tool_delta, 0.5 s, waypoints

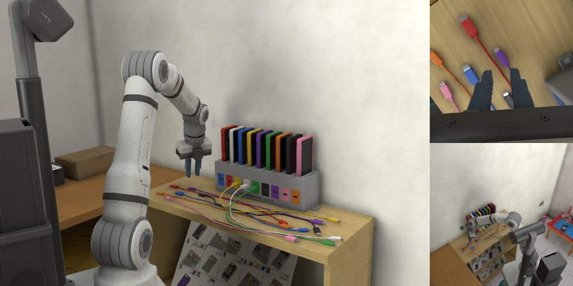R -92 462 1468, -10 96 25, 91 -1 40, 22. Camera 532, -1 24 97, 100 4 0

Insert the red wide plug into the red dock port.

R563455535514500451500
